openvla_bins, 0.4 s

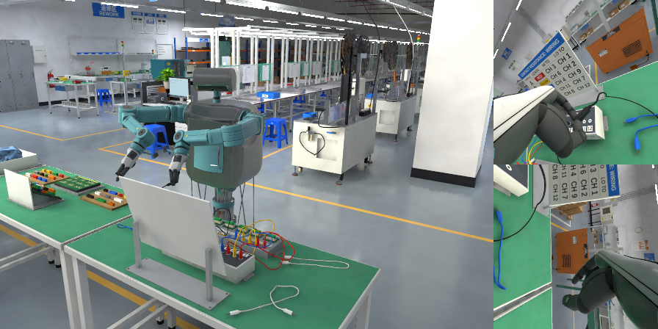R -579 59 1789, -57 77 28, -8 29 -95, 14, tips 15 26 124, 15 67 125, 6 44 74. L -318 95 1737, -3 98 21, 6 -21 98, 0, tips 19 -37 105, 19 -54 107, 7 -45 63. Base. Camera 832, 1 -96 -28

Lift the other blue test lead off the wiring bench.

128 128 128 128 128 128 39 128 128 128 128 128 128 128 128 128 129 76 79 110 135 133 0 128 128 128 128 128 128 128 128 128 128 128 128
